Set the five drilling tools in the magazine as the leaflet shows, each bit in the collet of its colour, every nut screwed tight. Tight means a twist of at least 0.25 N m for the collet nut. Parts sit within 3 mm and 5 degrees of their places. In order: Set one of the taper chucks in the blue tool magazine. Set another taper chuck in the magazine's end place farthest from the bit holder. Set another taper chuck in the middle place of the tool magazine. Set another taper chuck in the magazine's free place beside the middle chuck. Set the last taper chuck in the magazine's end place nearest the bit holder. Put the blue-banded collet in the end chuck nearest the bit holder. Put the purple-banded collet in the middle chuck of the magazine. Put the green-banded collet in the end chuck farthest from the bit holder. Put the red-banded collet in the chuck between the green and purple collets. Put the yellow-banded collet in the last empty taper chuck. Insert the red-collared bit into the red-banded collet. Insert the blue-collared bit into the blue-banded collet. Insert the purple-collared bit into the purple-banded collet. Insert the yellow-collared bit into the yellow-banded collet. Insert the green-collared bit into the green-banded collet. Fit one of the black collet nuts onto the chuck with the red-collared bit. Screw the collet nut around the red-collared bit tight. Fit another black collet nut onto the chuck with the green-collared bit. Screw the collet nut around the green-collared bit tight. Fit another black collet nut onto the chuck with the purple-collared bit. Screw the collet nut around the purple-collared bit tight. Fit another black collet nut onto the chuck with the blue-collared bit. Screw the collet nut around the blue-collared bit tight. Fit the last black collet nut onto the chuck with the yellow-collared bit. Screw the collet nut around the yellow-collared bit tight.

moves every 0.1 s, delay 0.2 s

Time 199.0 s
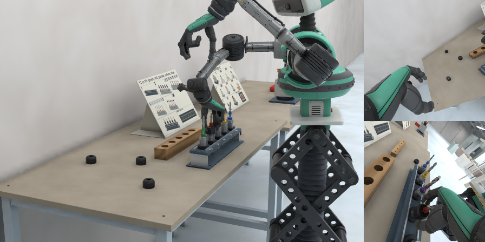C514 R532636763500600500567500574048t515515625i524578626m506578625r490540566l479539559e558558808 L516548658499600500595501469060t515491624i524416625m507416625r490459566l478461560e598551618

R500501500500501500500t500503500i500497500m500498500
Rt500506500i500494500m500495500
Rm500495500
R500500500500501500500t500505500i500494500m500495500
Rt500500499i500494500m500495500
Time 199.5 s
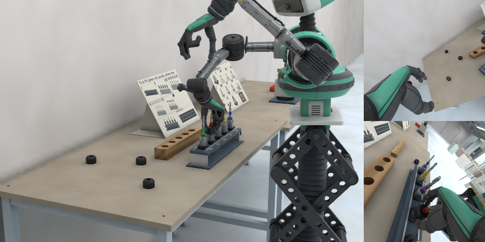C514 R532636763500600500567500574043t515518625i524575626m506576625r490540566l479539559e558558808 L516548658499600500595501469060t515491624i524416625m507416625r490459566l478461560e598551618

R500500500500504500500t500502499i500498499m500499499
R500500500500523501500t501512497i499495498m500495498r500500499l500501499e501503505
R500500500500543501500t502522495i499491497m500491497r500500497l501501498
R500500500500553500500t503528493i498487497m500487496l501501497e504509520
R500500500499554500500t503526493r500500497
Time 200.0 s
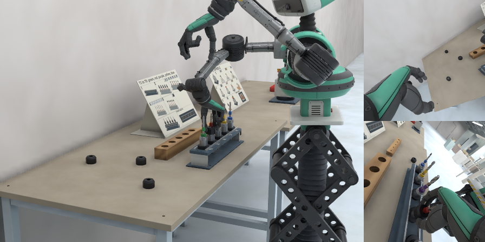C514 R532636763499600500577500564037t515520624i524571625m506573625r490540566l479539559e558559809 L516548658499600500595501469060t515491624i524416625m507416625r490459566l478461560e598551618

R500500500499554500500r500500497l500500498e509505534
R501500500499554500500i498486497r500500497l500500498
R501500500499555500500r500500497l500500498e516500543
R500500500499555500500
R500500500500554500500r500501497l500501498e523495543
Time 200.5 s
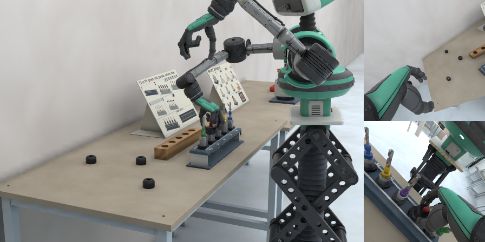C514 R532636763500600501595501470034t515522624i524571625m506573625r490540561l479540555e562563824 L516548658499600500595501469060t515491624i524416625m507416625r490459566l478461560e598551618

R500500500500554500500
R500500499500554501500e525485536
R500500499499553501500r500501498l500501498
R500499499499543501500e514472515
R499499499499533500500e505465502
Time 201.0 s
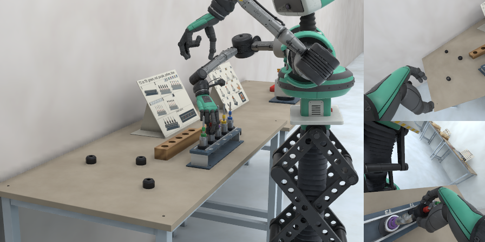C514 R533636763501600501525501403034t515522624i525571625m507573625r490541558l478541552e574559845 L516548658499600500595501469060t515491624i524416625m507416625r490459566l478461560e598551618

R499499499500528500500t503525493r499501499
R499499499500526501500
R499499499500522501500e494457476
R499499500500518500500e497473484
R500499499500516499500
